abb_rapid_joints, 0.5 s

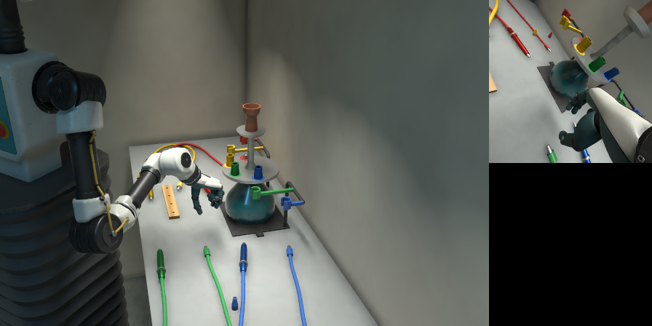R joints -21 16 127 -5 -71 26, 329 -321 128, 0 -7 -100, 96 -29 2, 43, tips 15 18 124, 24 76 125, 6 76 125, -10 40 66, -22 39 59. Torso joints 432. Base. Camera -749 -1050 922, 78 44 -44, 49 -87 1
MoveAbsJ [-21.2,16.2,126.5,-4.8,-71.4,26.4], vmax, fine, tool0;
g_MoveTo 42.7;
Set_thumb [15.3,17.8,124.0];
Set_index [23.8,75.5,125.1];
Set_middle [6.4,75.5,125.1];
Set_ring [-9.8,40.0,66.1];
Set_little [-21.5,38.9,59.3];
Set_torso [431.7];
Set_base [0.0,0.0,0.0];

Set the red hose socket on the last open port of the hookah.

MoveAbsJ [-20.6,15.3,126.3,-5.3,-71.9,25.6], vmax, fine, tool0;
g_MoveTo 42.5;
Set_thumb [15.2,17.9,123.7];
Set_index [23.7,75.4,125.1];
Set_middle [6.4,75.4,125.1];
Set_ring [-9.8,39.8,66.4];
Set_little [-21.3,38.8,59.3];
Set_base [20.0,22.7,7.0];
